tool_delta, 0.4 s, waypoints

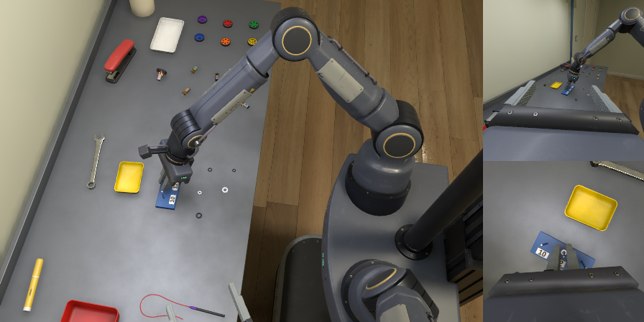R -162 1127 574, -33 93 -15, -41 0 91, 11. L -41 895 215, -37 7 93, 93 11 36, 110. Camera 1152, 3 87 50, 100 -3 0

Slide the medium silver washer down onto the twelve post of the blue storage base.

R501500498500500500511 L500500500500500500500
